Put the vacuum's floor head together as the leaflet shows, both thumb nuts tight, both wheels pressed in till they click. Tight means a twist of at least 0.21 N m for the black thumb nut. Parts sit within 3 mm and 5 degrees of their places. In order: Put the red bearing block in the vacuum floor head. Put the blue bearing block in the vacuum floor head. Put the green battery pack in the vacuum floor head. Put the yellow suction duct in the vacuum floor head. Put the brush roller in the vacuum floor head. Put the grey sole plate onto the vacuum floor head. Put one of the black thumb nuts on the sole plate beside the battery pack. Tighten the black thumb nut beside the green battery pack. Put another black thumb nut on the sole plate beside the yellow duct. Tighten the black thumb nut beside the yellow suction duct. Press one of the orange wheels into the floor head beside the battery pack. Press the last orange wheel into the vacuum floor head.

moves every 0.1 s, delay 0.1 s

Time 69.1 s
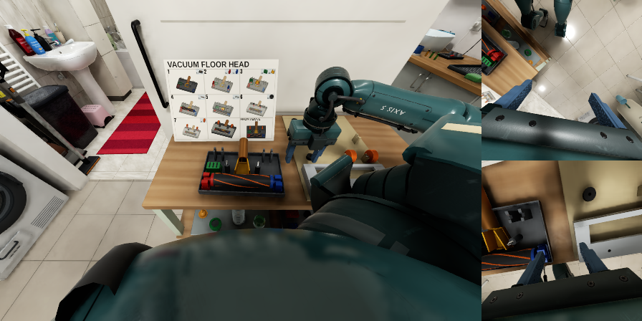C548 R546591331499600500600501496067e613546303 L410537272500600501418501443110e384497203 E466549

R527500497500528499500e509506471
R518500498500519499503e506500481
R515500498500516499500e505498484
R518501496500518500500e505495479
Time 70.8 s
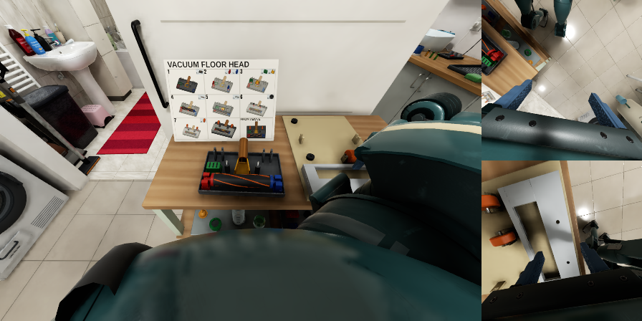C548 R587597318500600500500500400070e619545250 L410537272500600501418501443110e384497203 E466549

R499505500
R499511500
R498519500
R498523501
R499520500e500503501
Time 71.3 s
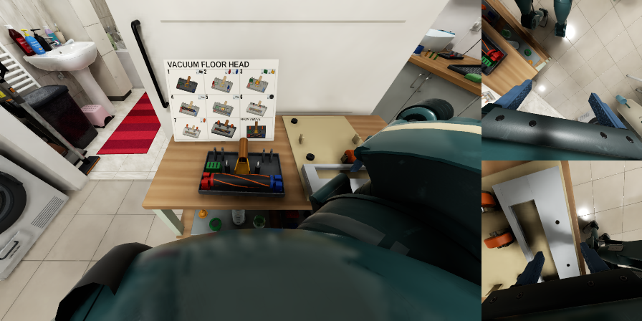C548 R586601318500600500500500400070e619545251 L410537272500600501418501443110e384497203 E466549

R500514500e499505502
R500507500
hold
hold
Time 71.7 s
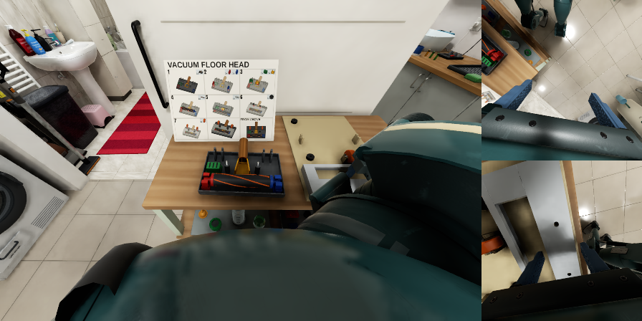C548 R586608319500600500500500400070e619546251 L410537272500600501418501443110e384497203 E466549

R500500500500500500473
hold
hold
hold
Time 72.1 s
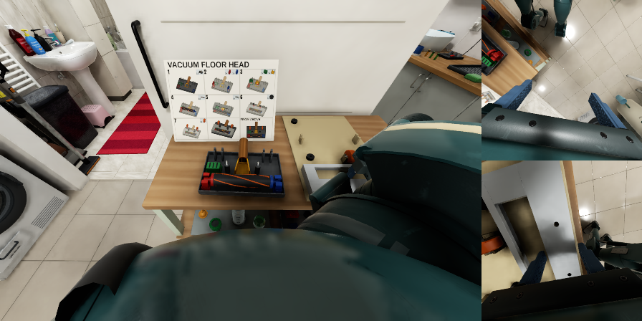C548 R586608319500600500500500400058e619546251 L410537272500600501418501443110e384497203 E466549

hold
hold
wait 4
R500493500
R500485500
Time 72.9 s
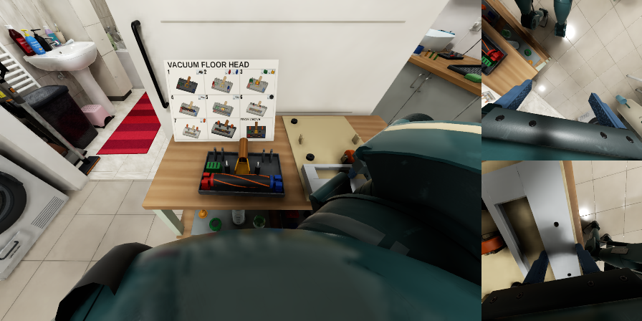C548 R586607319500600500500500400052e619546251 L410537272500600501418501443110e384497202 E466549

R500473500
R499464500500499500500e500497502
R494462503500493500500e502496509
R488467507500485500500e504498518
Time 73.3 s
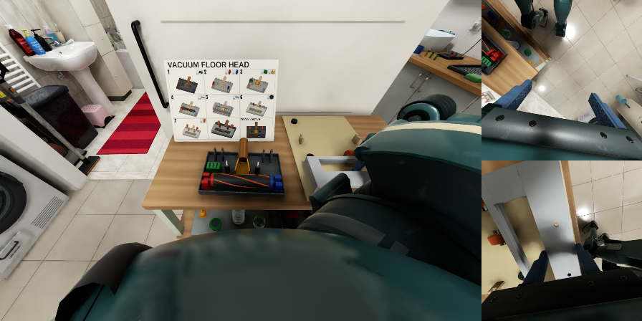C548 R586596319500600500502500400052e619545251 L410537272500600501418501443110e384497203 E466549

R481480512500476499500
R475492516500469500500
R472499517500465500500e503497539
R471500517500464500500e501499540
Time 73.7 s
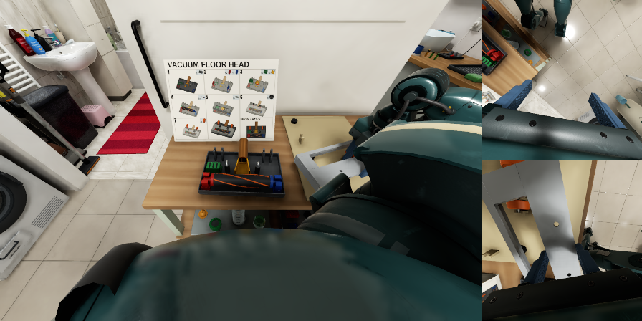C548 R577589324500600500538500407052e621543262 L410537272500600501418501443110e384497203 E466549

R470500516500464500500e499499541
R470500515500465500500e497498540
R469500514501465500500
R469499513501465501500
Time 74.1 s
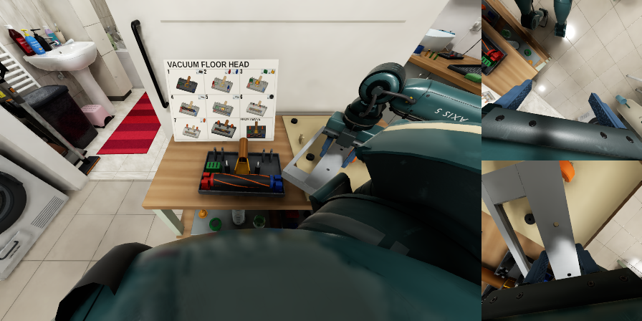C548 R565589330501600499579499439052e621542279 L410537272500600501418501443110e384497202 E466549

R468500511500465500500
R468499510500465500500
R467499510500464500500
R466499509500465501500
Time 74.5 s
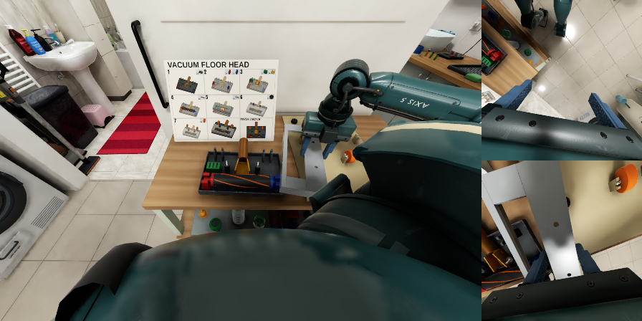C548 R550589335501600500600499492052e615539299 L410537272500600501418501443110e384497202 E466549

R465499507500465501500
R465499506501465500500
R464500505501464500500
R463500504500464500500
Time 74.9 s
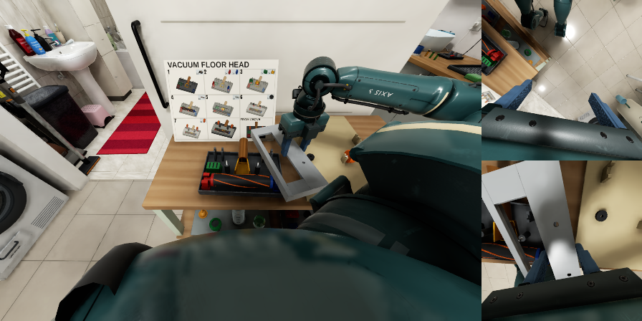C548 R537589338501600500593499536052e609538311 L410537272500600501418501443110e384497203 E466549

R462499503500465500500
R462499501500465500500
R462499499500465501500e469494529 Le500500499
R461500497500465501500
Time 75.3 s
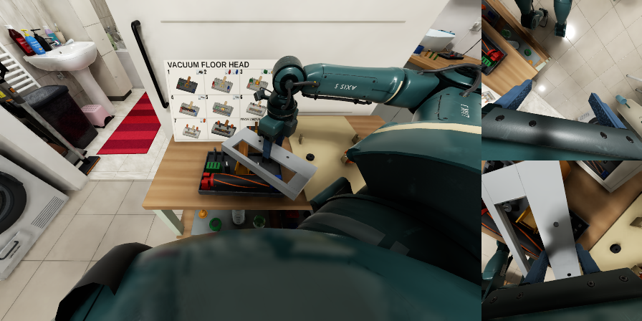C548 R520589338501600500558500582052e594537328 L410537272500600501418501443110e384497202 E466549

R461499496500465500500
R462502496500466500500
R468508497500472500500
R476516497500479501500
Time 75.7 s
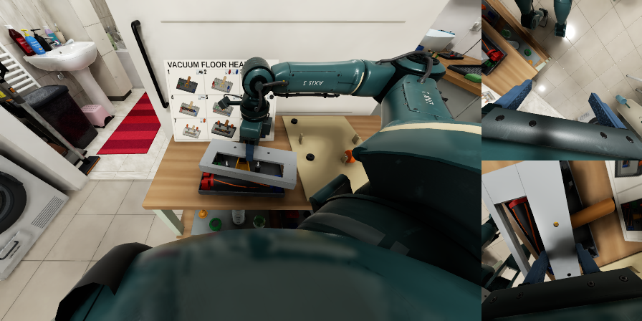C548 R506590337500600500518500598052e582535336 L410537272500600501418501443110e384497202 E466549

R487519498500489501500
R496516499500496500500
R500509500
hold
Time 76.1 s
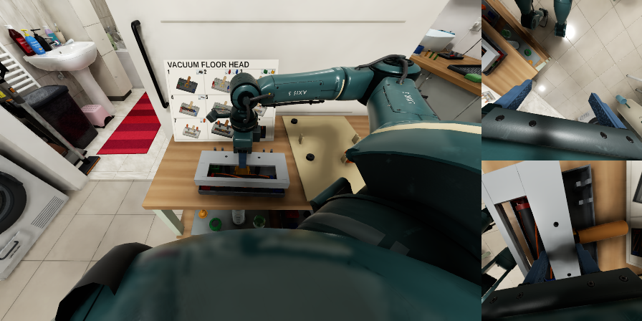C548 R501597336500600500504500600052e576538339 L410537272500600501418501443110e384497202 E466549

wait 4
R500500500
R500502500499500500500
R500503499
R500504499
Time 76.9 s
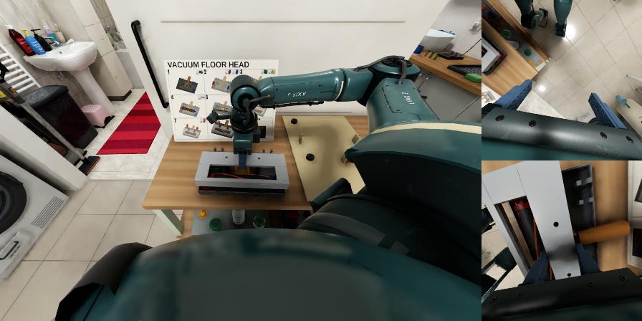C548 R501598337500600499504501600052e576538339 L410537272500600501418501443110e384497202 E466549

R500504500
R500505500
R500505500
R500505500
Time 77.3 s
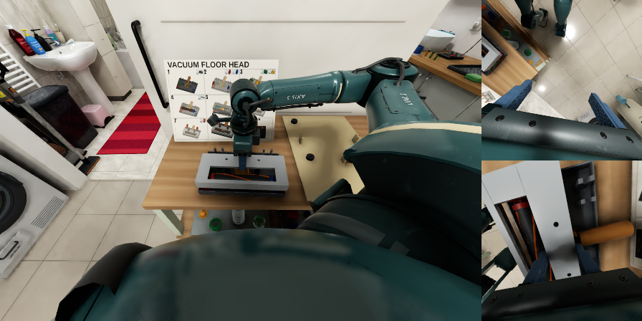C548 R501600336500600499504501600052e576539339 L410537272500600501418501443110e384497202 E466549

R500505500
R500505500
R500505500
R500505500
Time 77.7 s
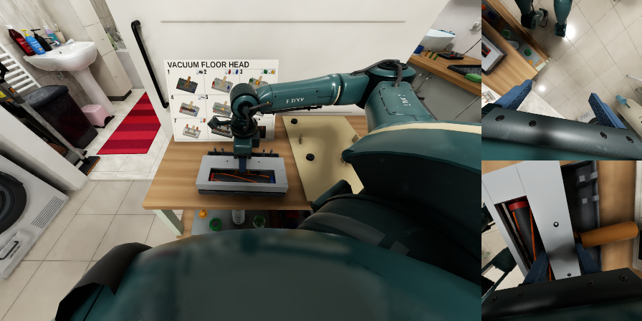C548 R501602336500600499504501600052e576540340 L410537272500600501418501443110e384497202 E466549

R500505500
R500504500
R500504500
R500503499
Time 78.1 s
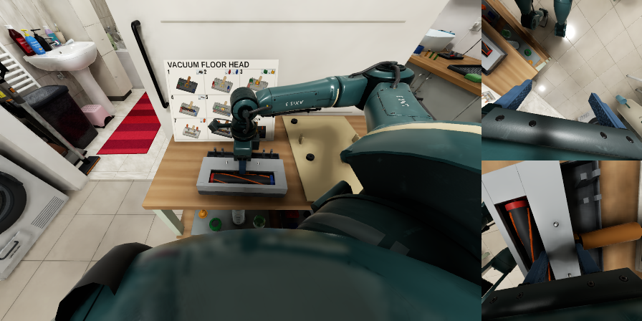C548 R501604336500600499504501600052e575540340 L410537272500600501418501443110e384497202 E466549

hold
hold
R500502500500500500510
R500502501500500500506
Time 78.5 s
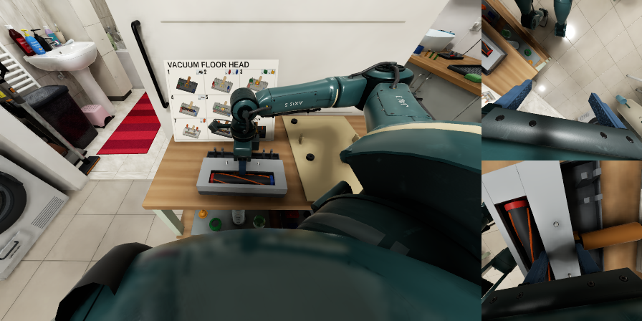C548 R501604337500600499504501600057e575541340 L410537272500600501418501443110e384497203 E466549

hold
hold
hold
hold
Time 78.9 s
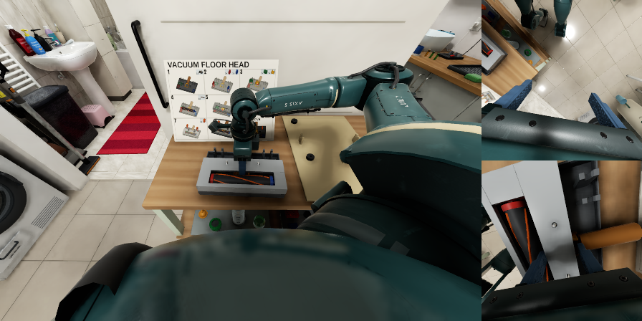C548 R501605337500600499504501600058e575541340 L410537272500600501418501443110e384497203 E466549

hold
R500494500e502495500
R501486500e502491500
R503474501
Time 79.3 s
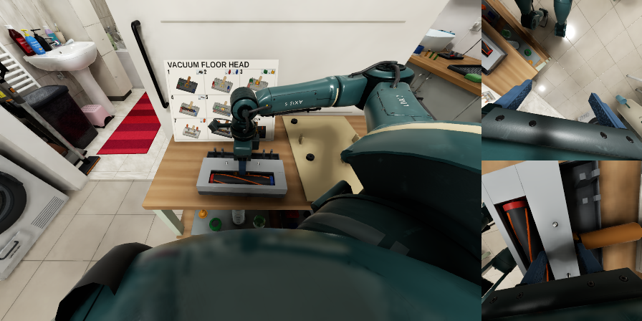C548 R501603337500600499504501600058e575540340 L410537272500600501418501443110e384497202 E466549

R509468502500499500496
R526474507501496500500
R545486512501494500496
R557495516500492500500
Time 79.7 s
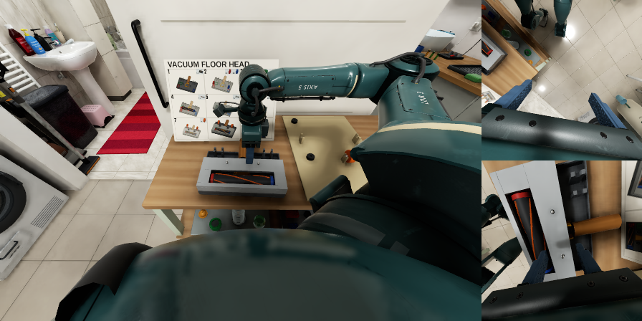C548 R508592339500600499500501600051e581536337 L411537272500600501418501443110e384496203 E466549

R561499517500492500496
R562501517500491499500
R562502517501491499500
R562505517501491499500
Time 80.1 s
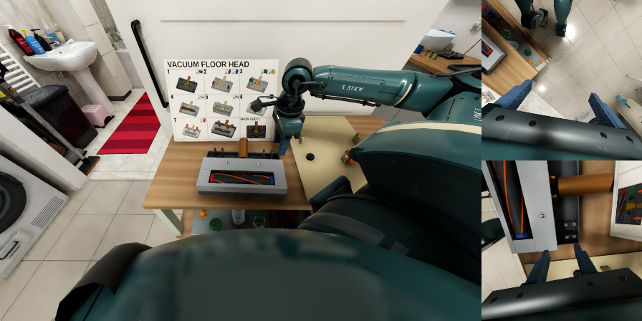C548 R533592346500600499488501599046e601538321 L410537272500600501418501443110e384496203 E466549

R560508516500492500500
R554510514500492500500
R546510512500493499497e513503474 Le499500500
R532508509500495499500
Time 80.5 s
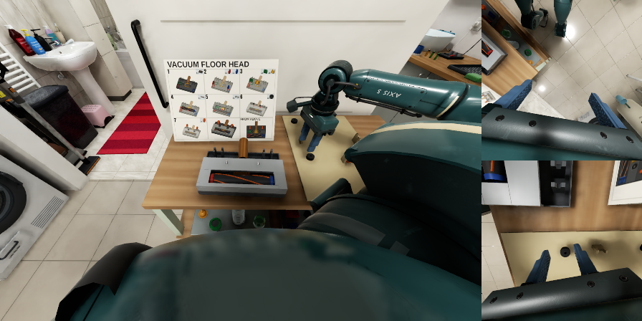C548 R557595352499600500477500597046e613538304 L410537272500600501418501443110e384497202 E466549

R519505506
R508503502
hold
R500500500
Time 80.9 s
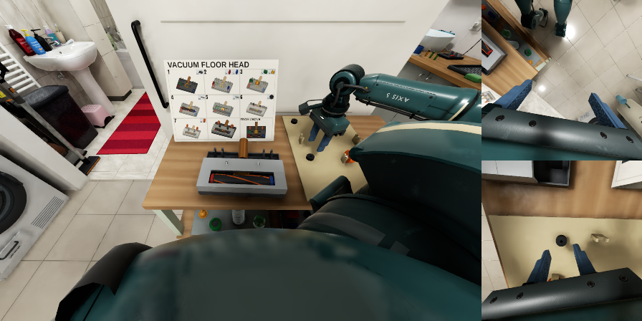C548 R564597354500600500474500597043e615539299 L410537272500600501418501443110e384497203 E466549

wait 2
R500504500500499500500
R500510500
R501519500
R501526500
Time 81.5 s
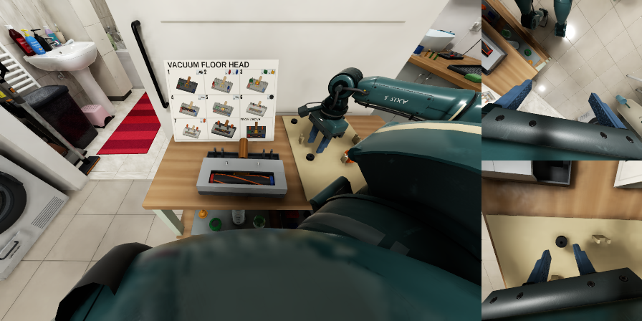C548 R564600354500600500473500596043e615539299 L410537272500600501418501443110e384497203 E466549

R501528500
R501525500
R500518500
R500512500
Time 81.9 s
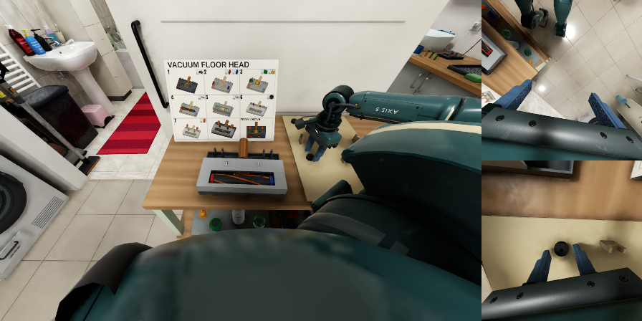C548 R565611354500600500473500596043e614538301 L410537272500600501418501443110e384497203 E466549

R500506500
hold
hold
R500499500500500500475
hold
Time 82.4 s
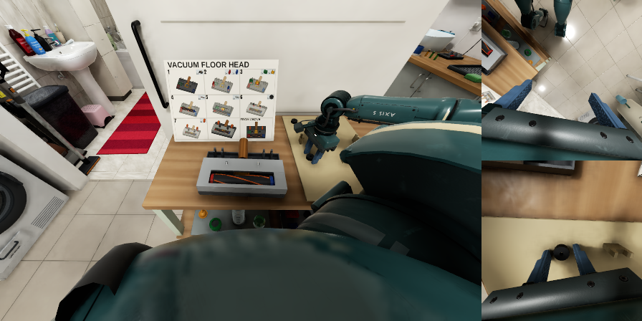C548 R565613354500600500473500596043e614538301 L410537272500600501418501443110e384497203 E466549

R500500500
hold
hold
hold
